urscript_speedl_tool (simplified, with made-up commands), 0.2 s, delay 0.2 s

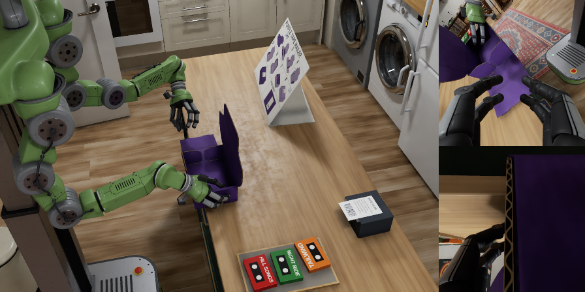R -51 1209 1122, 74 64 19, -24 0 97, 3, tips 19 -8 144, 18 11 142, -18 10 145, -18 -9 144. L -193 1171 1468, 18 62 -77, -79 56 27, 30, tips 18 23 145, 18 -23 145, -18 -22 145, -18 23 145. Base. Camera 2112, -4 66 75, 100 5 0

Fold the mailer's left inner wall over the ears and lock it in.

right: speedl(in_tool([0.000, 0.000, 0.000, 0.00, 0.00, 0.00]), a=5)
right: rq_move(255)
right: set_thumb([0.000, 0.000, 0.000])
right: set_index([0.000, 0.000, 0.000])
right: set_middle([0.000, 0.000, 0.000])
right: set_ring([0.000, 0.000, 0.000])
left: speedl(in_tool([-0.012, 0.084, -0.013, 0.14, -0.12, 0.81]), a=5)
left: rq_move(204)
left: set_thumb([0.000, 0.000, 0.000])
left: set_index([0.000, 0.000, 0.003])
left: set_middle([0.000, -0.005, 0.003])
left: set_ring([0.000, 0.000, 0.003])
set_base([0.000, 0.000, 0.00])
